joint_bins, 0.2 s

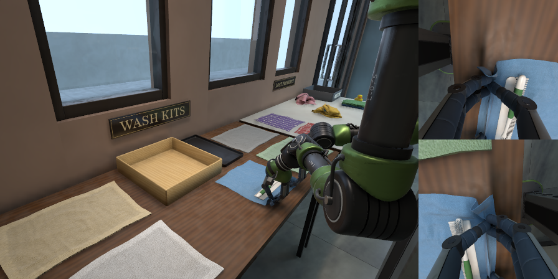R joints -23 -34 112 -22 -44 -144, 287 -162 19, -2 0 -100, -100 2 2, 0, tips 0 -5 144, 12 5 146, -12 2 146. L joints -58 -16 101 -35 -65 -115, 293 -13 19, -2 0 -100, 100 -3 -2, 0, tips 0 7 144, 12 -2 146, -12 -2 146. Torso joints 738. Base. Camera 52 669 546, 58 -71 -41, -76 -64 4

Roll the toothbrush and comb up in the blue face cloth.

131 131 132 136 117 118 0 128 128 128 128 128 128 128 128 128 134 131 130 138 123 116 1 128 128 128 128 128 128 128 128 128 128 128 128 128
